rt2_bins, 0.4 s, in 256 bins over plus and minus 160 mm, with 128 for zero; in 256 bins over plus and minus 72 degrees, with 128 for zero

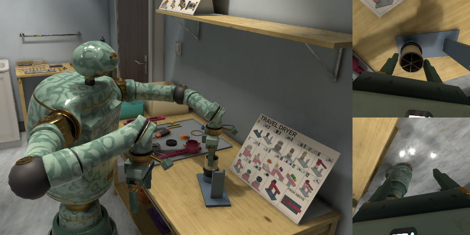R 397 -300 217, 0 0 -100, 0 -100 0, 110. L 551 162 116, 0 0 -100, 1 -100 0, 66. Base. Camera 664 -1049 792, -20 90 -38, 97 23 3

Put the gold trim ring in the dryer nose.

0 128 128 128 128 128 128 0 128 128 147 128 128 128 102 128 128 128
